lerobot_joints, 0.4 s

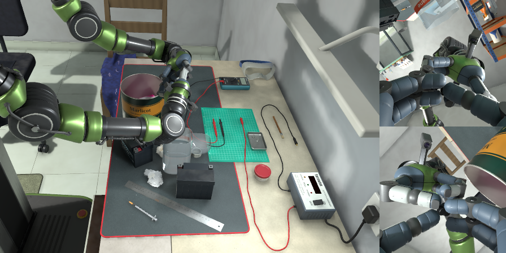R joints -22 21 52 121 -65 101, 534 193 247, -21 96 -21, -59 -29 -75, 5, tips 0 -12 129, 12 11 131, -12 10 130. L joints 25 21 47 108 -97 126, 544 187 238, -13 -99 -9, 78 -16 60, 0, tips 0 9 129, 12 -5 129, -12 -8 131. Torso joints 724. Base. Camera 555 -709 862, 5 74 -67, 100 0 7
{"right_j1.pos": -21.9, "right_j2.pos": 21.3, "right_j3.pos": 51.9, "right_j4.pos": 121.2, "right_j5.pos": -64.8, "right_j6.pos": 100.9, "right_grip.pos": 4, "right_thumb_x.pos": 0.0, "right_thumb_y.pos": -12.0, "right_thumb_z.pos": 129.1, "right_index_x.pos": 11.5, "right_index_y.pos": 10.6, "right_index_z.pos": 130.9, "right_middle_x.pos": -11.5, "right_middle_y.pos": 10.1, "right_middle_z.pos": 130.0, "left_j1.pos": 24.8, "left_j2.pos": 21.5, "left_j3.pos": 46.9, "left_j4.pos": 107.6, "left_j5.pos": -96.8, "left_j6.pos": 126.0, "left_grip.pos": 0, "left_thumb_x.pos": 0.0, "left_thumb_y.pos": 8.9, "left_thumb_z.pos": 129.4, "left_index_x.pos": 11.5, "left_index_y.pos": -5.2, "left_index_z.pos": 129.2, "left_middle_x.pos": -11.5, "left_middle_y.pos": -7.6, "left_middle_z.pos": 130.8, "t1.pos": 723.9, "forward.pos": 0.0, "left.pos": 0.0, "turn_left.pos": 0.0}

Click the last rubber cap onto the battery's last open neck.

{"right_j1.pos": -21.9, "right_j2.pos": 21.4, "right_j3.pos": 51.9, "right_j4.pos": 121.2, "right_j5.pos": -64.8, "right_j6.pos": 100.9, "right_grip.pos": 1, "right_thumb_x.pos": 0.0, "right_thumb_y.pos": -10.1, "right_thumb_z.pos": 128.6, "right_index_x.pos": 11.5, "right_index_y.pos": 7.7, "right_index_z.pos": 129.2, "right_middle_x.pos": -11.5, "right_middle_y.pos": 9.2, "right_middle_z.pos": 129.6, "left_j1.pos": 24.8, "left_j2.pos": 21.5, "left_j3.pos": 46.9, "left_j4.pos": 107.6, "left_j5.pos": -96.8, "left_j6.pos": 126.0, "left_grip.pos": 0, "left_thumb_x.pos": 0.0, "left_thumb_y.pos": 6.5, "left_thumb_z.pos": 127.9, "left_index_x.pos": 11.5, "left_index_y.pos": -5.0, "left_index_z.pos": 129.0, "left_middle_x.pos": -11.5, "left_middle_y.pos": -5.8, "left_middle_z.pos": 130.1, "t1.pos": 724.0, "forward.pos": 0.1, "left.pos": 0.0, "turn_left.pos": 0.0}
